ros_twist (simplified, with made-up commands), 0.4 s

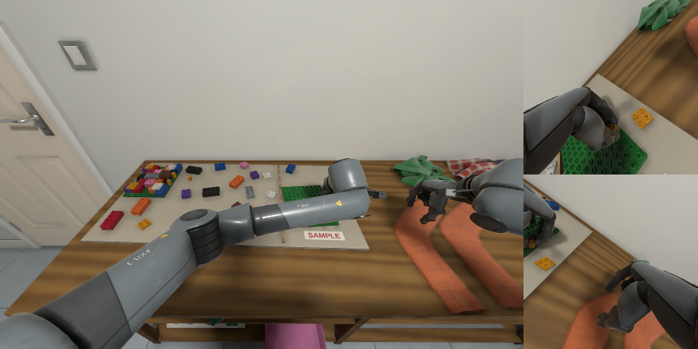R 509 -426 106, 0 0 -100, 99 -12 0, 26, tips 17 17 124, 26 75 124, 6 44 75, -13 40 67. L 582 -213 46, 0 2 -100, -97 23 1, 7, tips 17 -34 123, 25 -58 124, 6 -56 125, -14 -43 56. Base. Head 3 38. Camera 137 4 506, 79 4 -61, 5 -100 0

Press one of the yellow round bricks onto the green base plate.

right_twist: {linear: {x: 0.000, y: 0.000, z: 0.000}, angular: {x: 0.00, y: 0.00, z: 0.00}}
right_gripper: {position: 0.027}
right_thumb: {thumb_x: 0.000, thumb_y: 0.000, thumb_z: 0.000}
right_index: {index_x: 0.000, index_y: 0.000, index_z: 0.000}
right_middle: {middle_x: 0.000, middle_y: 0.000, middle_z: 0.000}
right_ring: {ring_x: 0.000, ring_y: 0.000, ring_z: 0.000}
left_twist: {linear: {x: -0.006, y: 0.001, z: -0.003}, angular: {x: 0.00, y: 0.00, z: 0.00}}
left_gripper: {position: 0.000}
left_thumb: {thumb_x: -0.002, thumb_y: 0.008, thumb_z: 0.002}
left_index: {index_x: 0.000, index_y: -0.004, index_z: 0.002}
left_middle: {middle_x: 0.000, middle_y: -0.003, middle_z: 0.000}
left_ring: {ring_x: 0.000, ring_y: 0.000, ring_z: 0.000}
cmd_vel: {linear: {x: 0.000, y: 0.000}, angular: {z: 0.000}}
head: {pan: 0.00, tilt: 0.00}
